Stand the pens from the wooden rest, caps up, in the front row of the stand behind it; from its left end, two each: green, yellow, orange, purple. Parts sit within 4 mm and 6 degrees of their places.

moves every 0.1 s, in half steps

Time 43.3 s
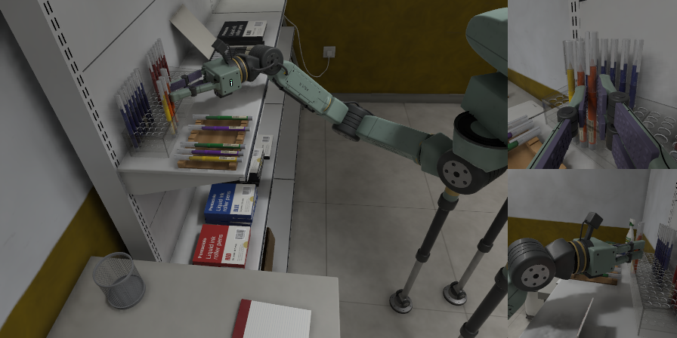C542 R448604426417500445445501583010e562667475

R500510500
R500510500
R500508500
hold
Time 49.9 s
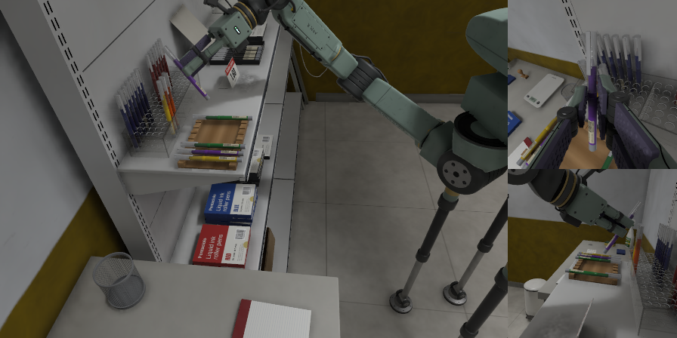C542 R458589427423537448455527585011e564633476

R479492509502496550500
R481498508502496550500
R479504506502496544500
R478508505501496540500
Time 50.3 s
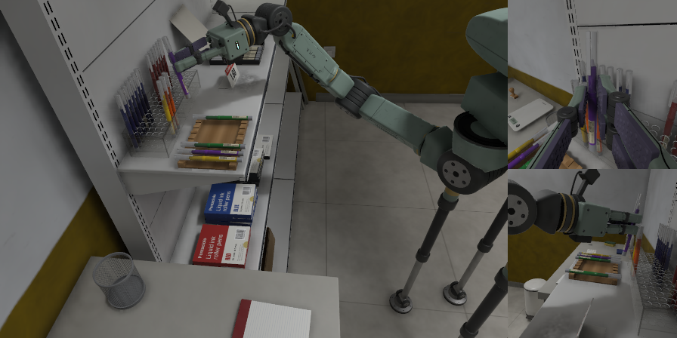C542 R453588429416509446446507584011e563650477

R477512503500498526500
R477514503
R484510503
R493508501
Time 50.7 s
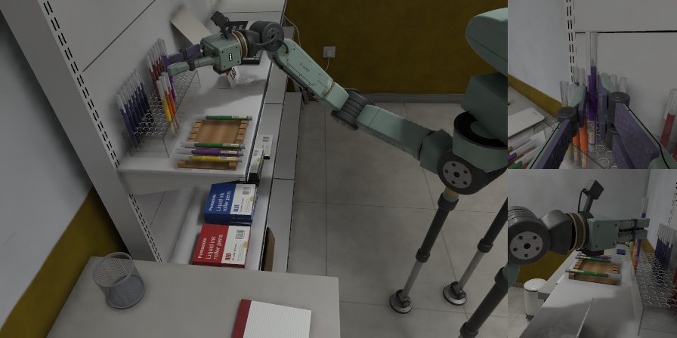C542 R449590430417499445445501583011e561657475

R498506501
hold
hold
hold
R499502498
